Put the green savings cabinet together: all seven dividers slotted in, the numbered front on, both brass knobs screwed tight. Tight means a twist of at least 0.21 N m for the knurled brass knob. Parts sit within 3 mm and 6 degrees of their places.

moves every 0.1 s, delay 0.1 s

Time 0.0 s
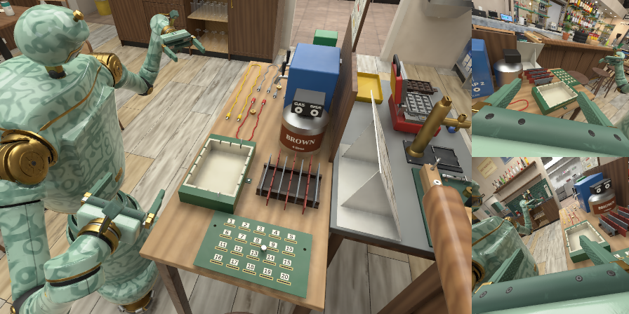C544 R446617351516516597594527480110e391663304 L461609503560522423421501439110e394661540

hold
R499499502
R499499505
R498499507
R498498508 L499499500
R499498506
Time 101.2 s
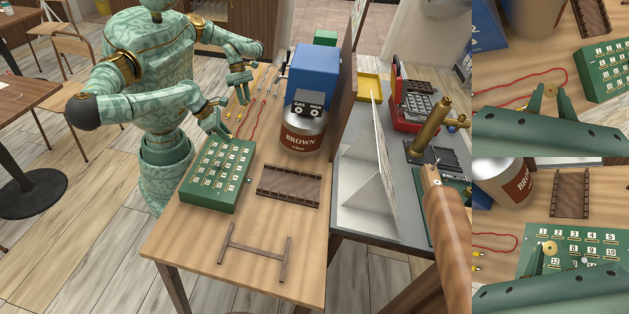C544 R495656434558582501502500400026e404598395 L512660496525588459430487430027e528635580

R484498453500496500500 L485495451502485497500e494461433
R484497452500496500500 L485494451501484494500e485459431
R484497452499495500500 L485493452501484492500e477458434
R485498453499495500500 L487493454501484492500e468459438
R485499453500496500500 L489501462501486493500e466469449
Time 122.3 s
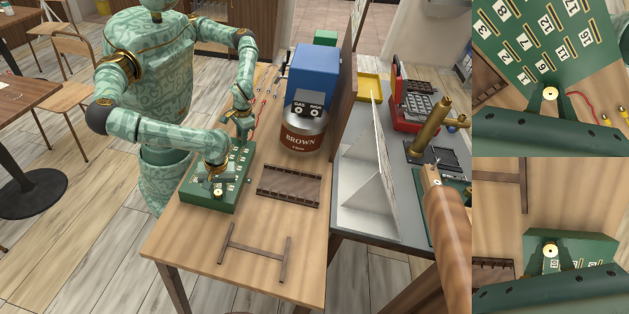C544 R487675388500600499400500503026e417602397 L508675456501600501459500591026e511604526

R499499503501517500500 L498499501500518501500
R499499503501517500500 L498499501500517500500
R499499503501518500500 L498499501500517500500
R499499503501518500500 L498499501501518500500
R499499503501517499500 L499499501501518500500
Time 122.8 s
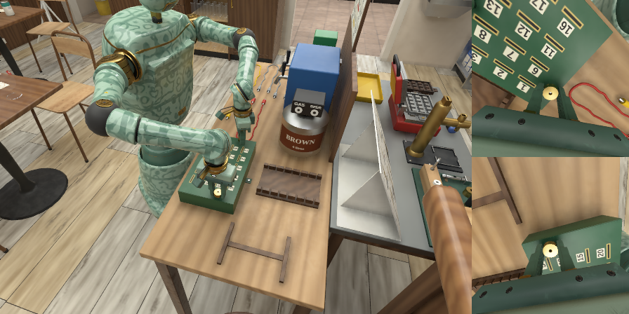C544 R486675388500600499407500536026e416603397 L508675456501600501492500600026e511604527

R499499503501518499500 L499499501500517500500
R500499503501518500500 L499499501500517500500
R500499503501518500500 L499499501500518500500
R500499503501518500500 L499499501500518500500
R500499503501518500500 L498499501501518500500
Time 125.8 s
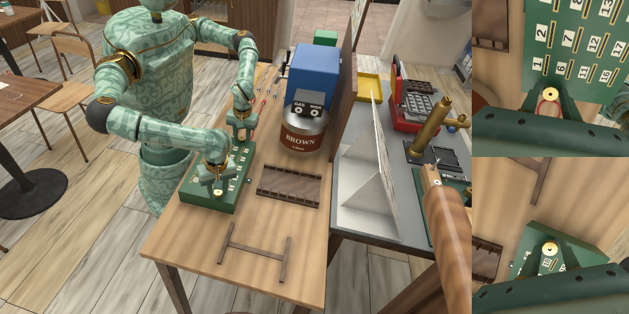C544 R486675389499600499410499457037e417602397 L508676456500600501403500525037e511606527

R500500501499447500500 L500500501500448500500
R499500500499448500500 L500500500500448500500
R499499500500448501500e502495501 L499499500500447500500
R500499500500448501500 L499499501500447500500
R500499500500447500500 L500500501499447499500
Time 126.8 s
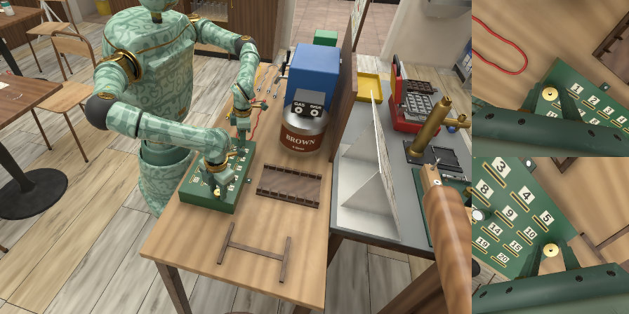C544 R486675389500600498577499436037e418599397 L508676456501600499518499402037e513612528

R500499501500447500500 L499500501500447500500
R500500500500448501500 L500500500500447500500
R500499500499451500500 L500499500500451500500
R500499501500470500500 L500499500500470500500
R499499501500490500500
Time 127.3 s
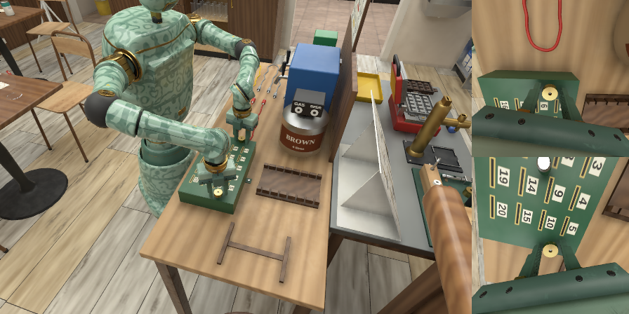C544 R486675389501600498597500525037e418597398 L508676456502600499590498457037e513615529

L499500501500499500500
hold
hold
R500500500500500500481 L500499500500500500481
R500501500500504500500 L500500500500504500500
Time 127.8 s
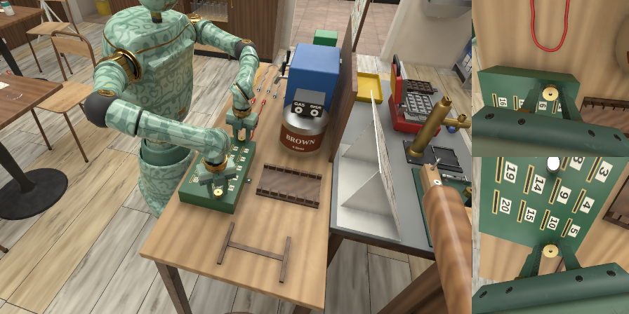C544 R486675389501600498596500528036e418597398 L508676456502600499592498461037e512616529

R500500500500522500500 L499500501500522500500
R500500500501541500500 L499500501500542500500
R500500500501551500500 L499500501500552500500
R499500500500552499500 L499500501501553500500
R499500500500553499500 L499500501501553500500
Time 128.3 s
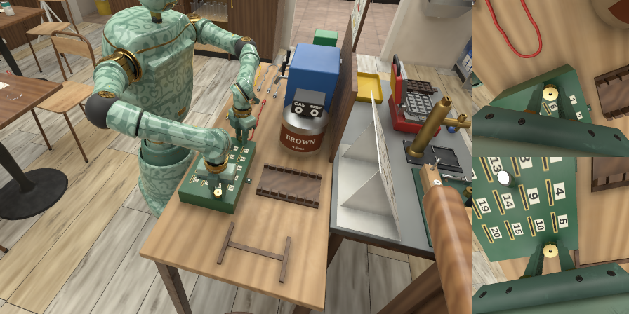C544 R487675389500600499594499467026e418598398 L508676456501600499551499414026e513613529

R499500500501553499500e500499500 L499500501501553499500
R499500500501552499500 L499500501501552499500
R498500500500552500500 L499500501501553500500
R498500501501552500500 L499500501501553500500
R498500501501552499500 L499500501501552499500e499498499
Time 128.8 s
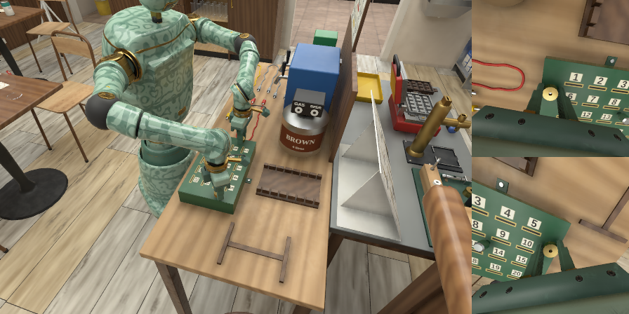C544 R487676388500600498524498403026e418599397 L508676456501600500454500411026e512609528

R498500501501553500500 L499500501501553499500
R498500502501552500500 L499500501501553500500
R498500502501553500500 L499500501501553500500
R498500502501553500500 L499499501501553499500
R498500502502553499500 L499499501501553499500
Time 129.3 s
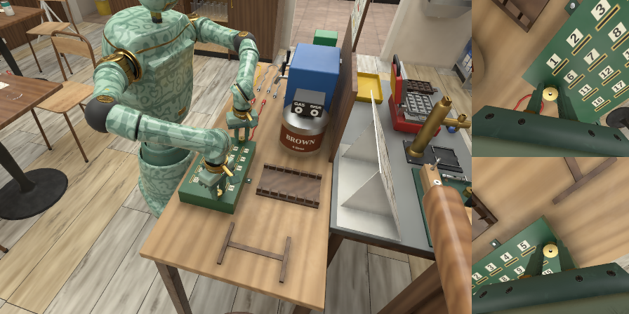C544 R487676388501600497431499428026e417600397 L508676456501600500400501491026e511607527

R498500503502552499500 L499499501501553499500
R498500503502552499500 L499499501501553500500
R499500503502550499500 L499499501501551500500
R499500503501537500500e500500500 L500499501500538500500
R499499503501524500500 L499499501500524500500
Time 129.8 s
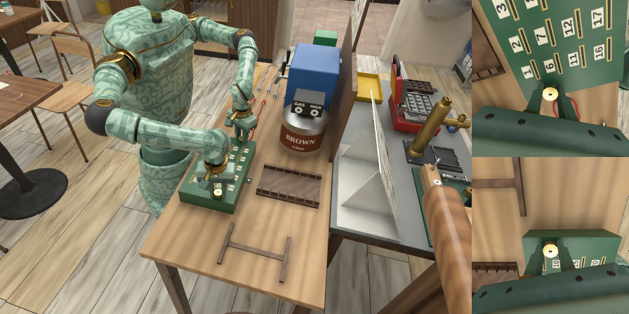C544 R486676388500600498401501515026e416603397 L508676456502600500436501577026e511604526

R499499503501518500500 L499499501500518500500
R499499503501517499500 L499499501500517500490
R500499503501517499500 L500499501500517500500
R500499503501517499500 L500499501501517500500
R500499503501517499500 L500499501501518500500
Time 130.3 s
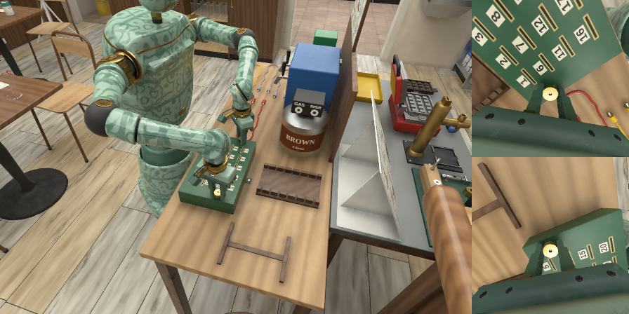C544 R486676388500600498413501549026e416603396 L508676456502600500467501594026e511604527

R500499503501517499500 L500499501500518500500
R500499503501517500500 L500499501500517500500
R500499503501517500500 L500499501500517500500
R500499502501516499500 L500499501500517499500
R500499502501519499500 L500499501501520499500
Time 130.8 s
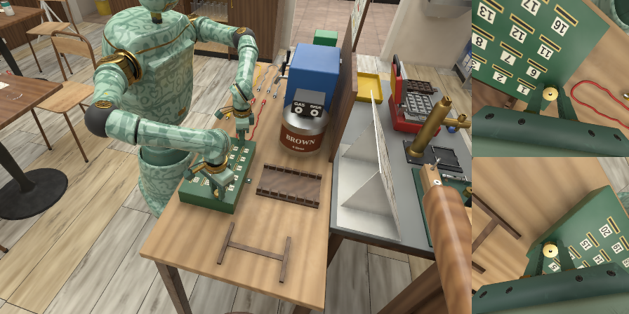C544 R486676388500600498433502574026e416604396 L508676456502600500500500600026e511603527

R500499502500532499500 L500499501501532500500
R500499502501545499500 L500499501501545500500
R500499502501551499500e500501500 L500499501501551500500
R501499502501548499500 L500499501501549499500
R501499501501529500500 L500499501501530499500
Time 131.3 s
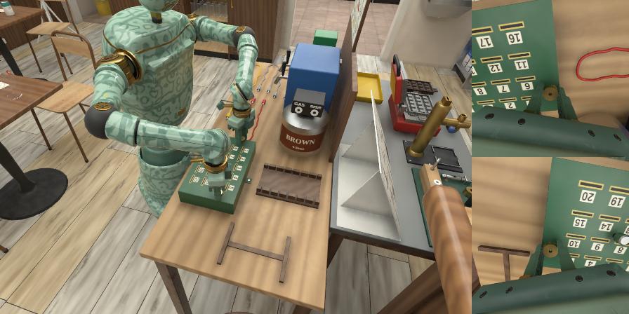C544 R486676388500600498501502600026e415605396 L508676456502600499568500573026e511602527

R500499501500510500500 L500499501501511499500
R500499501500502499500
hold
hold
R501499501500499500515 L500500501500500499515
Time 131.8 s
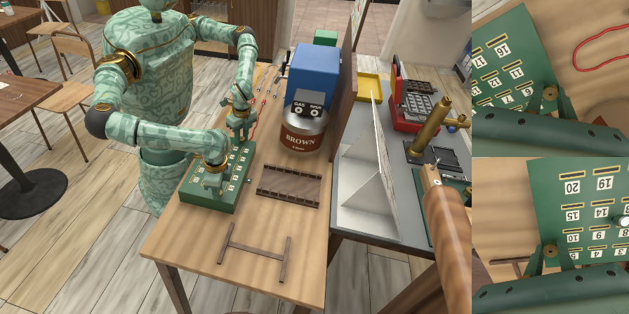C544 R486676388500600498518502598026e415606396 L508676456502600499580499559026e510602527

R501499501500496500511 L500500501500496499511
R500499501500478500500 L500500501500478500500
R499500500500458500500 L499500501499458500500
R499500500499449500500 L499500500499449500500
R500499500499447500500 L499499500499447500500
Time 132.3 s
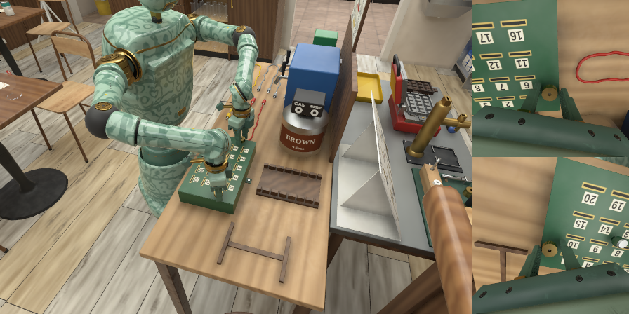C544 R486676389500600499476501597037e416605396 L508676456503600499548500587037e511602527

R500499500499447501500 L499499501499447500500e502506501
R499499500499448501500 L500499501499448501500
R499499501499447501500e501493501 L500500500499447501500
R499499501500447500500 L500500501499447500500
R500499500500447500500 L499499501499447500500
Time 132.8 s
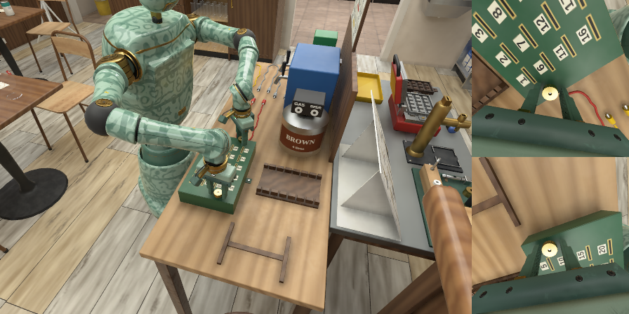C544 R486676389500600498405501531037e416603397 L508676456502600500452501588037e511604527

R500500500499447501500 L499499500499447500500
R500500501499447501500 L500500500499447500500
R500499501499447500500 L500500501499447500500
R500499500499448500500 L499499501499448501500
R499499500500447500500 L499499500499448501500
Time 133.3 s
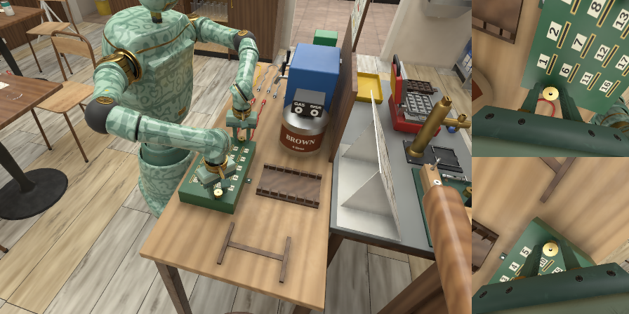C544 R486676389500600498423499437037e417601397 L508676456502600500400502506037e511606527

R499499500500447501500e502495501 L500499500499447500500
R500499500499448501500 L500499500499447500500
R500499501499448500500 L500500501499448500500
R499500501500447500500 L499500501499447500500e502509502
R499500500500447501500 L499499500499447500500
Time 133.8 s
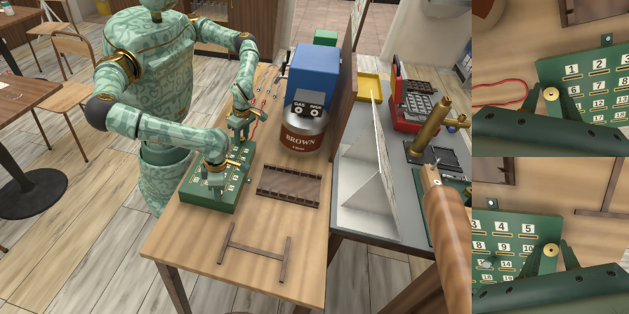C544 R486676389500600498513498401037e417600397 L508676456501600499442500419037e512609528

R500499500499448501500 L500500500499448501500
R500499500499447500500 L500500500499447501500
R500499501500446500500e501495501 L499499500499447501500
R500499501500447501500 L499499500500447500500
R500499501499447501500 L500499501500447500500
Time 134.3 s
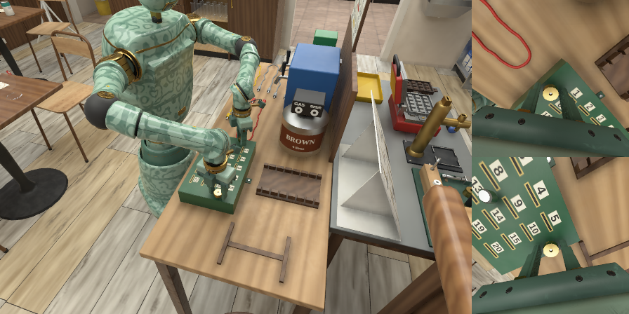C544 R486676389501600498591499458037e418598398 L508676456501600498537498407037e513613529

R499500500499448500500 L500500501499448501500
R499499500500451500500 L500500500499451501500
R500499501500470501500 L500499500499470500500
L499500501500490500500
R500499500500499500500
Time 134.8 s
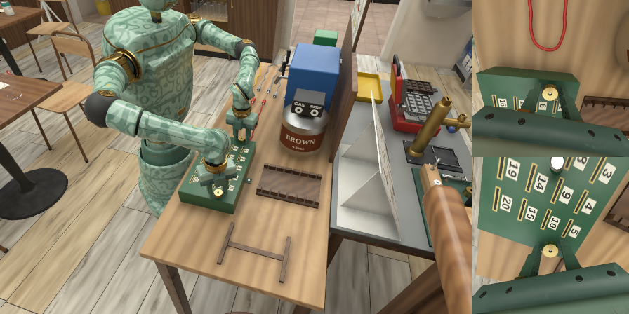C544 R487676389500600498594500533037e418597398 L508676456502600498592498460037e513616529

R499499500
hold
hold
R500500500500500500481 L500499500500500500481
hold
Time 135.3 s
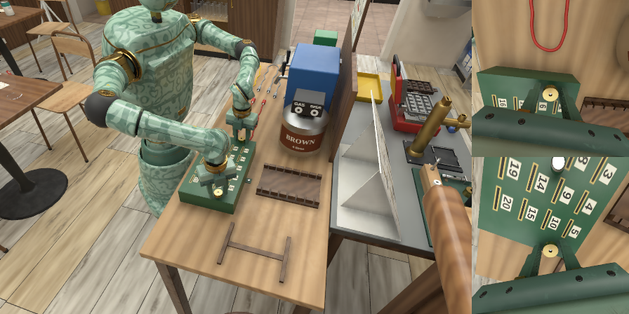C544 R486676389500600498594500533035e418597398 L508676456501600498592498460035e513616529

hold
hold
R499500500500512500500 L499499500500512499500
R499500500500533500500 L499499500500533499500
R499500500500548499500 L499499500500548499500
R499500500500553499500e500499500 L499499500500552499500
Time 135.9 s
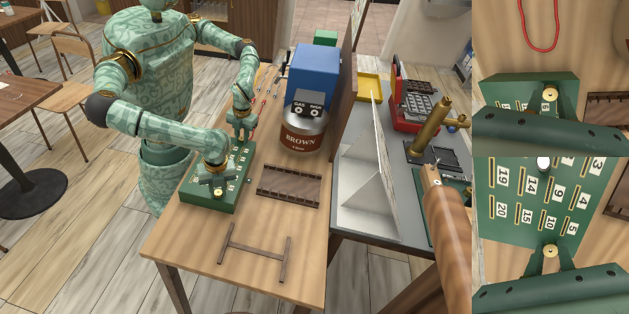C544 R486676389500600498599500511026e418597398 L508676456501600498580498440026e513615529

R499500500501554499500 L499499501500553498500
R499500500501554499500 L499499501500554498500
R499500500500554499500 L499499501501553499500
R498500500500553499500 L499499501501552499500
R498500500500553499500 L498499501500553499500
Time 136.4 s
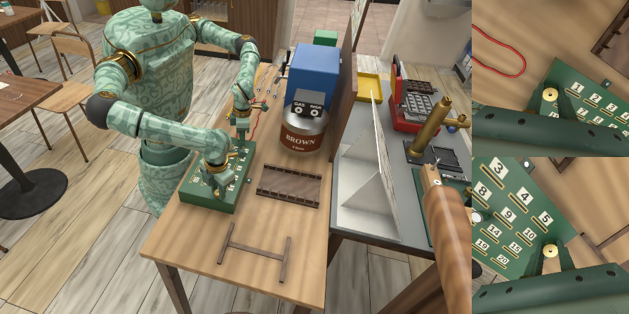C544 R487676388500600498561499421026e418598398 L508676456501600498492499400026e513611529

R498500501500553500500 L498499501500552499500
R498500501501553500500 L499499502501552499500
R498500501501554499500 L499499502501554499500
R498500501501553499500 L499499502501553499500
R498499501501553500500 L499499502501552498500e499498499
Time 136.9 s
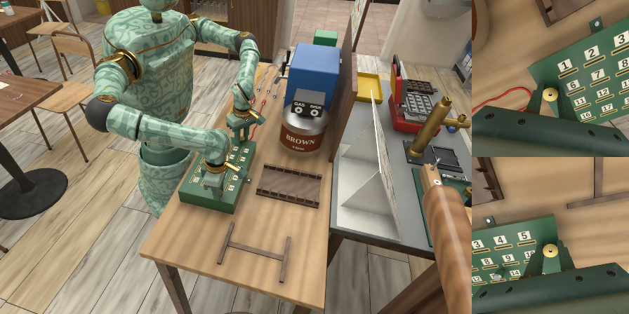C544 R487676388500600498465498406026e417600397 L508676456500600499411500454026e512608528

R498499502501553500500 L499499502501552498500
R498499502501553500500e499500500 L499499502501552499500
R498499502501545499500 L499499502501545499500
R498499502501531499500 L499499502501531499500
R499499502501521500500 L500499502500521499500
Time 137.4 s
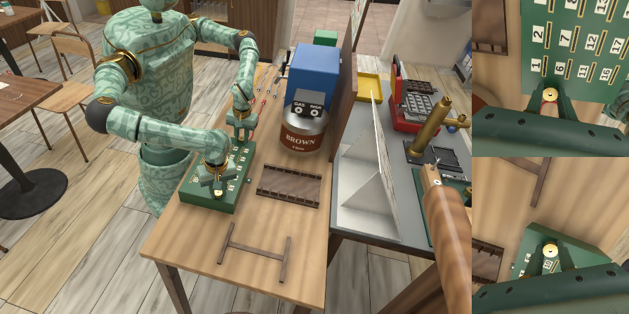C544 R487676388500600498403500475026e417601397 L508676456501600499411501546026e512606527

R499499502501518500500 L500499502500518499500
R499499502501518500500 L500499502500517499500
R499499502501518500500 L500499502500517499500
R499499502500517500500 L500499502500517499500
R499499502500517499500 L500499502500517499500
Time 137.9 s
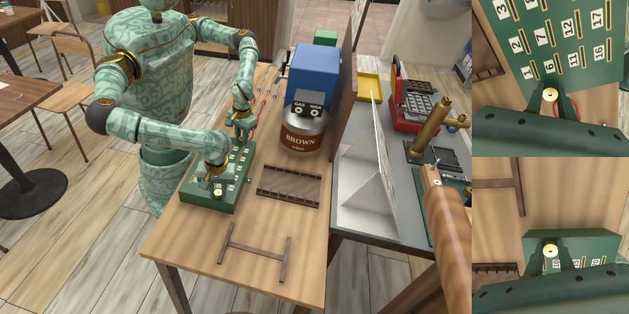C544 R486676388500600498401500513026e417602397 L508676456501600499433501575026e511605527

R499499502500517499500 L500499502500517499500
R499499502501517500500 L500499502500517499500
R499499502501518500500 L500499502500517499500
R499499502500517499500 L500499502500517499500
R499499502500517499500 L500499502500517499500
